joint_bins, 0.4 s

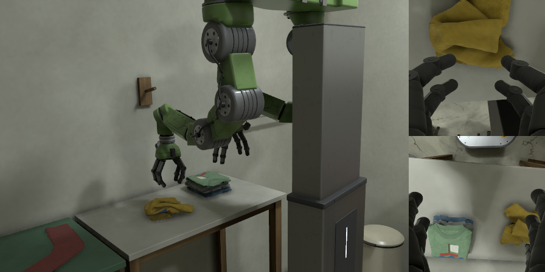R joints -29 -51 74 90 118 150 58, 311 -70 218, 0 0 -100, 0 100 0, 126, tips 18 -74 147, 18 74 147, -18 74 147, -18 -74 147. L joints -13 -14 56 59 44 -126 134, 474 108 132, 0 1 -100, -23 -97 0, 54, tips 18 37 147, 18 -33 147, -18 -33 147, -18 33 147. Torso joints 841. Base. Camera -606 999 579, 69 -70 -20, -72 -70 -4

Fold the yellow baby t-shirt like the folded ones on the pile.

128 128 128 129 128 128 128 255 128 128 128 128 128 128 128 128 128 128 128 128 116 157 104 106 114 154 120 89 128 128 128 128 128 128 128 128 128 128 128 128 128 128 128 128
